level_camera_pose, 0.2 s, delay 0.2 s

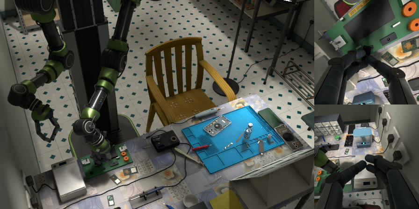R -446 1133 895, 34 58 -74, -91 0 -42, 0, tips 0 -9 142, 12 5 146, -12 5 146. L -248 1312 908, -10 99 2, 97 10 -22, 0, tips 0 7 144, 12 -11 148, -12 -3 144. Base. Camera 1398, 1 72 70, 100 -1 0
R389783474534558426409500458000t500500500i500500500m500500500 L438828477490599502597510478000t500500500i500500500m500500500 B500500500

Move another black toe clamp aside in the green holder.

Rt500527483i500476486m500476486 L439831477495600508560509420000t500493496i500512495m500502499
